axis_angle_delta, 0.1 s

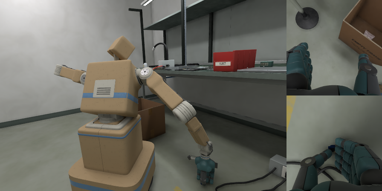R 97 -613 31, -1 0 -100, 97 -23 -1, 8, tips 0 -21 181, 43 13 184, 14 13 184, -14 13 184, -43 13 184. L 610 461 462, 44 0 -90, -1 -100 0, 156, tips 0 97 180, 43 -93 183, 14 -93 183, -14 -93 183, -43 -93 183. Camera -862 -531 858, 93 31 -22, 30 -95 -7

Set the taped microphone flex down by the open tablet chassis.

right position: 0.0 0.0 0.3; gripper: 0.0; thumb: 0.0 0.5 -0.2; index: 0.0 -0.2 -0.1; middle: 0.0 -0.2 -0.1; ring: 0.0 -0.2 -0.1; little: 0.0 -0.2 -0.1
left position: 0.0 0.0 0.0; rotation: -0.75 0.66 0.11 0.1; index: 0.0 0.0 0.0; middle: 0.0 0.0 0.0; ring: 0.0 0.0 0.0; little: 0.0 0.0 0.0
